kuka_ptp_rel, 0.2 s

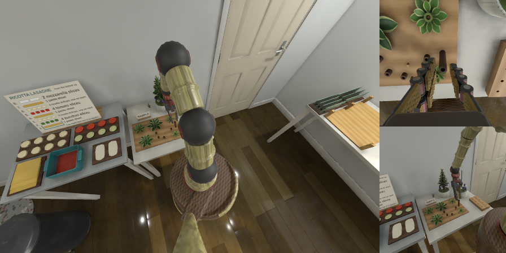R joints 36 22 34 93 1 44 2, 423 -283 109, -17 13 -98, -62 -79 0, 26. Torso joints 243. Base. Camera 13 131 959, 27 -43 -86, -84 -54 0

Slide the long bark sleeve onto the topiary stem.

PTP_REL {A1 0.00, A2 0.87, A3 0.64, A4 -0.25, A5 -0.23, A6 -1.55, A7 0.20}
GRIP(23.4)
